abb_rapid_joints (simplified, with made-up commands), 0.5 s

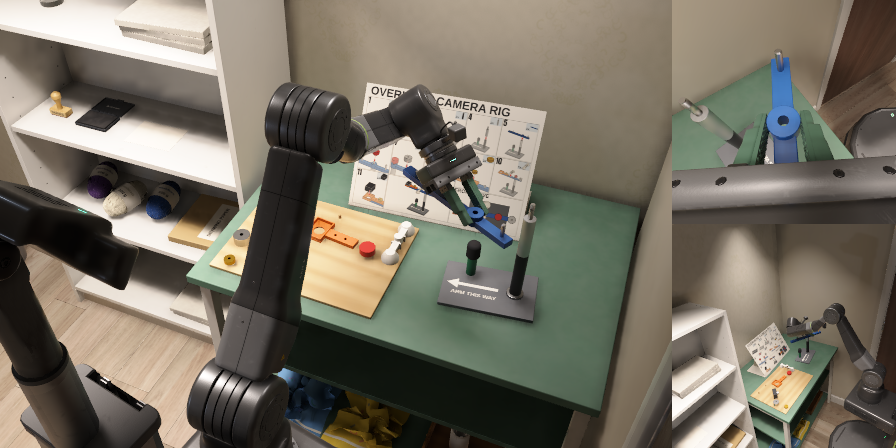R joints -8 45 70 -43 93 -53, 598 -126 271, -26 -72 -65, -94 34 0, 31. Torso joints 415. Camera -343 -483 1143, 60 43 -67, 56 -83 -3
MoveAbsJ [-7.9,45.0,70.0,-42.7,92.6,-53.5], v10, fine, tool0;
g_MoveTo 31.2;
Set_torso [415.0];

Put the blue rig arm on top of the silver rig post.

MoveAbsJ [-3.3,40.2,74.2,-52.3,75.0,-69.8], v150, fine, tool0;
g_MoveTo 0.0;
